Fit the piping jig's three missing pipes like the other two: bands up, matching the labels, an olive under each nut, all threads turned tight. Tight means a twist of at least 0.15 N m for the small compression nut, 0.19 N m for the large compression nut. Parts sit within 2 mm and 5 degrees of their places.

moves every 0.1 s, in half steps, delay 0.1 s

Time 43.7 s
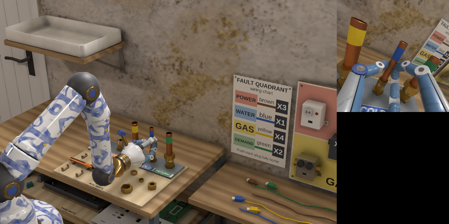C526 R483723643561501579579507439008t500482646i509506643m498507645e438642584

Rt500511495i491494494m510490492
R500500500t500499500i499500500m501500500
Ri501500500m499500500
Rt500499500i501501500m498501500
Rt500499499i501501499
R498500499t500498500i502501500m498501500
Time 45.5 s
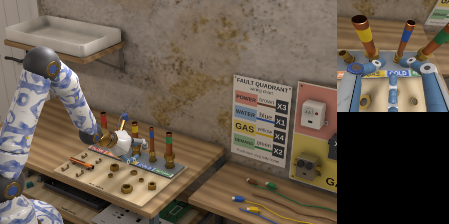C526 R469726637551564557551531420034t500475647i521512646m479513647e414616567

R457504509482522536500
R459504510485520531500
R456502510488524530500e401516561
R450500512485530531500e410524557
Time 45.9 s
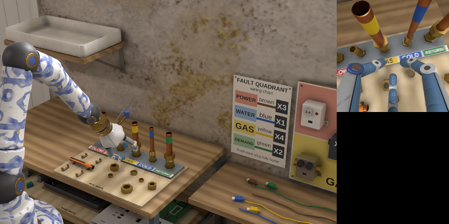C526 R459728638538583540526532409035t500475647i522513647m479513647e398615574

R440504510482536533500e416530556
R427504511481542535500
R418504510481546535500
R412506509482550533500
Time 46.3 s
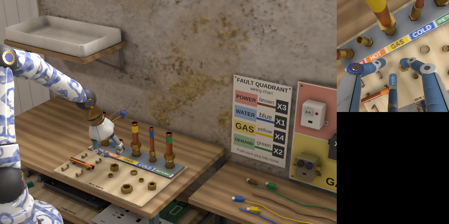C526 R445728641523595523493525403035t500475647i522513647m479513647e380620584

R407508506481552531500
R406506503481550526500
R426506498486538519500
R450504497490526513500
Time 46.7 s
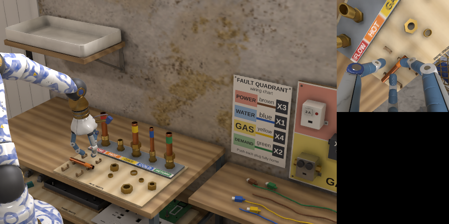C526 R424729642506600505454507411035t500475647i522513647m479513647e369626590

R478504498496514507500
R494502499
hold
R501500498499500502500
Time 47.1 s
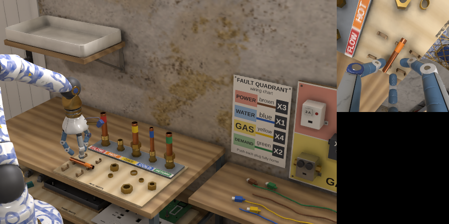C526 R417729642501600501443501418035t500475647i522513647m479513647e367627590

hold
hold
R501508498
R502518497498500499500
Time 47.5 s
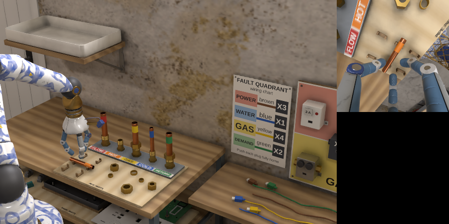C526 R417729642500600500443500418035t500475647i522513647m479513647e367627590

R505532496
R505538496
R502536497500502500500
R501530498
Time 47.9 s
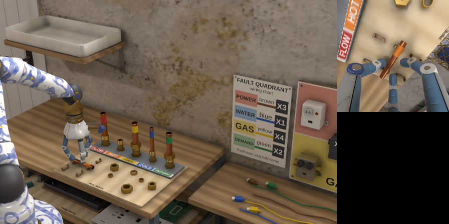C526 R418735641500600499443499418035t500475647i522513647m479513647e367630593

R501518498500500500500
R500508500
R500504500
hold
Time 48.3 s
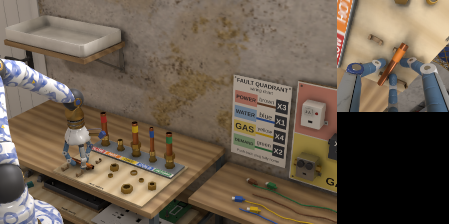C526 R418740641500600499443499418035t500475647i522513647m479513647e368631595

hold
Rt500503500i497498500m503498500
Rt500505500i495497500m504497500
Rt500505500m505497500
Rt500505500i495497500m505497500
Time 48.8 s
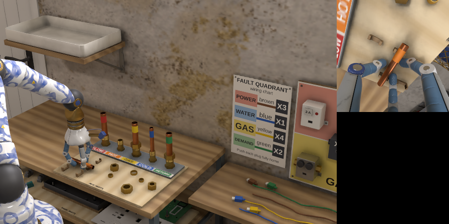C526 R418740641500600499443499418030t500477647i520512647m481512647e368632596

Rt500505500i495497500m505497500
Rt500505500i495497500m505497500
Rt500500499i499499499m505496499
Rt500499499m506496499
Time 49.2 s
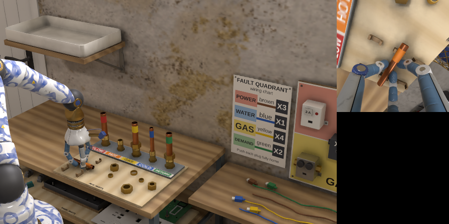C526 R418740641500600499443499418020t500481647i515509648m485509648e368632596

Rm506496499
Rm505496499
Rm506495499
Rm506495499
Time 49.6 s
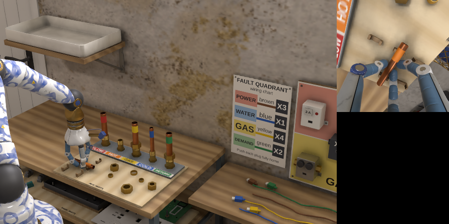C526 R418740641500600499443499418018t500479647i515509646m489508648e368632596

Rm506495499
Rt500505498i495497498m507494495
Rt500513494i485491491m516488487
Rt500521490i477486484m524483479
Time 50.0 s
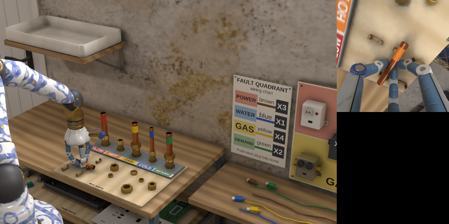C526 R418740641500600499443499418016t500479647i514508646m493507648e368632596

Rt500521489i479487484m522483480
Ri481488486m521484482
hold
hold
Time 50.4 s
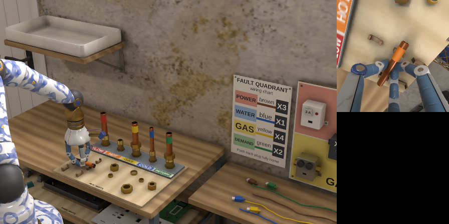C526 R418740641500600499443499418007t500481646i508505643m498505644e368632596

R500488500
R505476503501496498500
R520466513508488491500
R537462523515478483500
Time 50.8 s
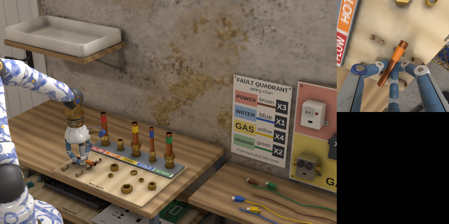C526 R418738641501600499444500417007t500481646i508505643m498505644e368630594

R555464532521468473500
R566470538524460465500
R565472540523456460500
R559472537522456457500
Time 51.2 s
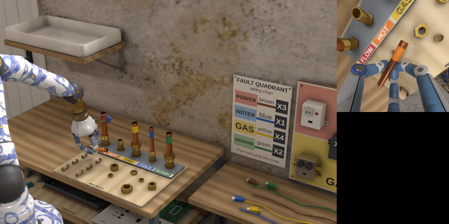C526 R430731648517597515466520408007t500481646i508505643m498505644e369626590

R553472533521458454500
R548472530521458452500
R542474526519460451500
R537476523517462450500
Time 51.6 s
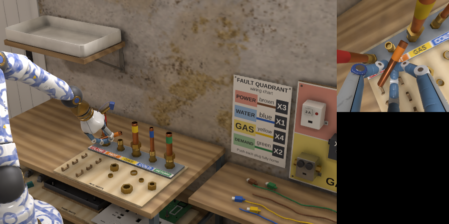C526 R442724656538584538506539408007t500481646i508505643m498505644e375621585

R531476522517464447500
R528476520518466445500
R520480517518468445500e519512519
R514484516515470446500
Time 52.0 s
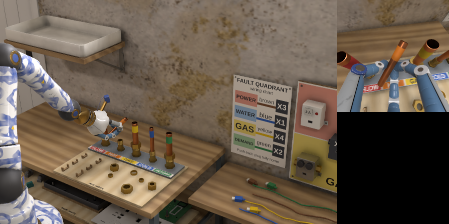C526 R451719662553560560546539420007t500481646i508505643m498505644e386618582

R510486514516472444500
R511490509517474442500
R507496504520476442500
R503500502519480443500t500521489i481489487m519484483
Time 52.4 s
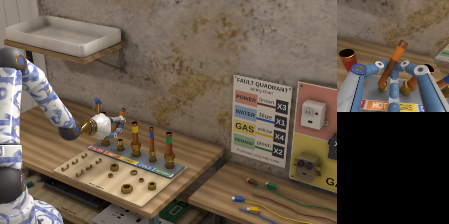C526 R454714665558529576574521436007t500481646i508505643m498505644e386625592

R502500501516484456500
R500502500512490470500
R501502498508494484500
R500502500
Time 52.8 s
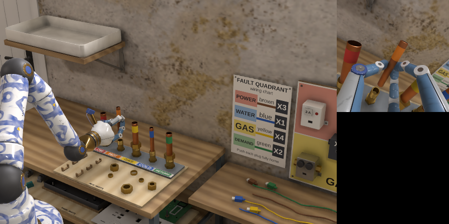C526 R454713666553503585585501447007t500481646i508505643m498505644e386638604

hold
hold
R501504498502500501500
R501510498502502504500
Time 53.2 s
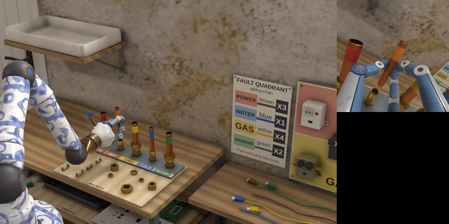C526 R454714666552500585585500448007t500481646i508505643m498505644e386640606

R499518497501502506500e498516511
R499522497503500507500
R498522499
R500518500502500504500
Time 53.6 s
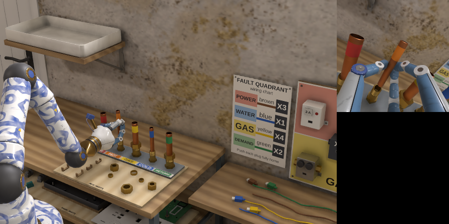C526 R454717665553500585585504447007t500481646i508505643m498505644e387643608

R498514499
R501514498500500500500
R501516498
R500518500
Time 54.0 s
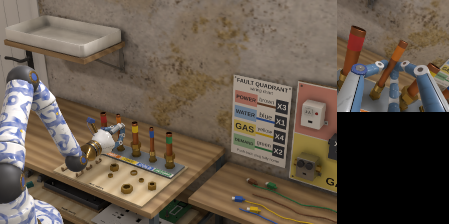C526 R454721665553500585585506447007t500481646i508505643m498505644e388646610

R500514500
R500510500
R500506500
hold
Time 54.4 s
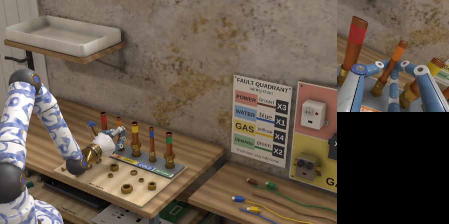C526 R454724665553500585585506447007t500481646i508505643m498505644e388649611

hold
Rt500511495i490494494m510491493
R500500500t500501500i499500500m501500500
Rt500499500i501500500m499500500
Rt500499500i501501500m499501500
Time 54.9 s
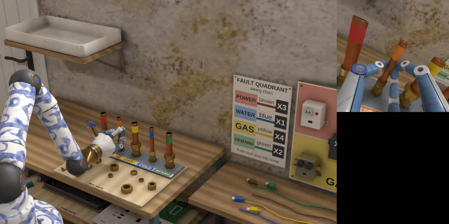C526 R454724665553500585585506447009t500480646i509505644m498506645e388649611

Rt500499499i501500499m498500499
R498498499t500498499i502501499m498501499
R493496489t500492499i508504501m486506500
R488492478t500492500i509505502m479508501
